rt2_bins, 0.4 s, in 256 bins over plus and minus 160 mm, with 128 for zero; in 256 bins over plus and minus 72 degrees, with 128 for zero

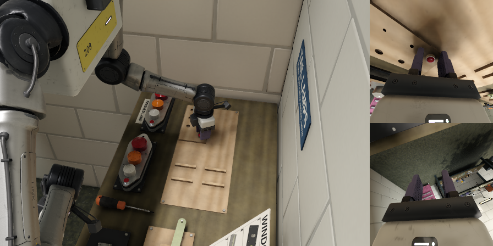R -3 -283 186, -29 -32 -90, 7 -95 31, 44. L 287 291 26, 0 0 -100, 50 -87 0, 33. Camera 423 -656 1010, -15 70 -70, 98 20 -1

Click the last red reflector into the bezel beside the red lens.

0 128 128 128 128 128 128 136 128 128 124 128 128 128 254
